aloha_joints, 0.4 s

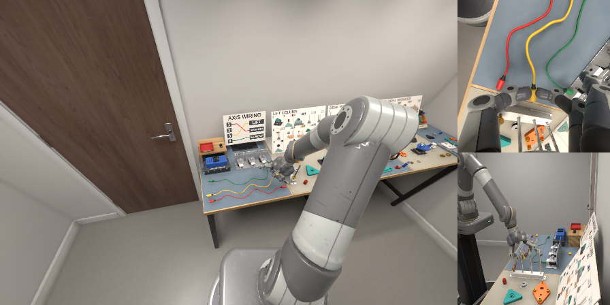R joints 31 31 15 116 -5 27 -66, 576 -123 904, 21 9 -97, 75 62 22, 5, tips 0 -16 158, 30 96 176, 0 13 160, -30 95 176. Torso joints 782. Camera 21 157 1654, 71 0 -71, 1 -100 0
[0.535, 0.548, 0.262, 2.027, -0.081, 0.466, -1.160, 0.04, 0.000, -0.016, 0.158, 0.030, 0.096, 0.176, 0.000, 0.013, 0.160, -0.030, 0.095, 0.176, 0.782]

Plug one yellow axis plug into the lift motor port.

[0.687, 0.576, 0.526, 1.997, -0.114, 0.620, -1.632, 0.00, 0.000, -0.002, 0.149, 0.030, 0.095, 0.176, 0.000, -0.009, 0.145, -0.030, 0.095, 0.176, 0.782]
